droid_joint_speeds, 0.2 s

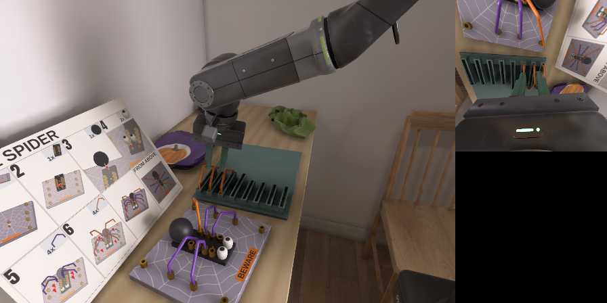R joints 7 34 78 -5 57 -106, 605 -146 126, 18 -9 -98, 97 20 16, 22. Torso joints 357. Base. Camera 392 351 459, 30 -82 -48, -94 -33 -2

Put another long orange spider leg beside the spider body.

[0.38, 0.38, -0.57, 0.28, 0.80, 0.17, 0.80, 0.000, 0.000, 0.000, 0.00]
